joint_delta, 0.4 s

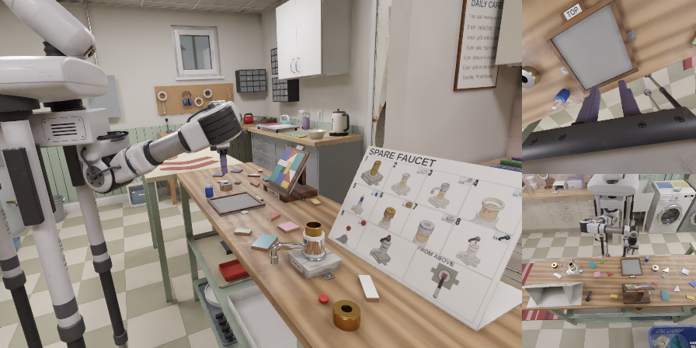R joints 31 109 -79 118 -68 91 91, 587 211 159, 0 -1 -100, -3 -100 1, 30. Torso joints 623. Base. Camera 465 -913 439, 22 94 -26, 97 -24 -6

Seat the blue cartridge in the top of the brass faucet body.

R335504445444480468622500
